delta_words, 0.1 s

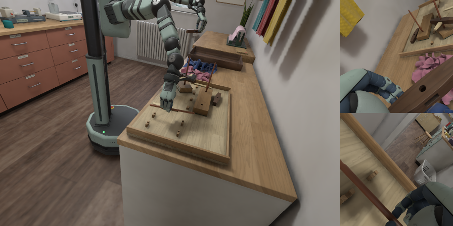R 46 393 584, 7 100 -2, -29 0 -96, 1, tips 14 27 90, 16 45 91, 6 36 58, -8 35 52. L 234 182 1362, -16 98 -11, -53 0 85, 18, tips 12 -23 105, 20 -55 106, 5 -53 105, -9 -36 47. Base. Camera 1255, 7 57 82, 99 -12 0

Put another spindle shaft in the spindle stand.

R right 23 up 17 away 8 tipnear 1 ccw 1 tipright 8 close 1t500501499i500498499m500500500r500500500 L right 0 close 15t504471488i498517494m499514493r500500500 B500500500
